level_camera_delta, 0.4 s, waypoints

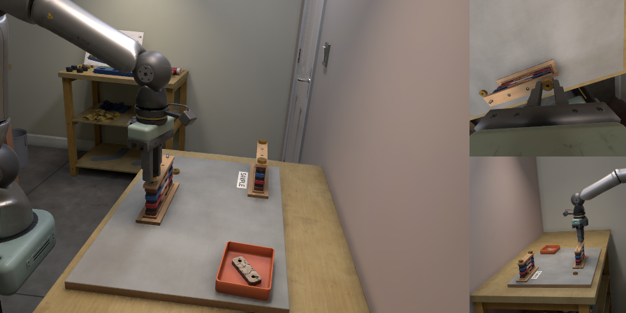R -152 369 770, 0 100 0, -34 0 -94, 23. Base. Camera 501, 3 38 93, 100 -8 0

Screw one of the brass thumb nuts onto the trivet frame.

R500506500500500500498 B500500500
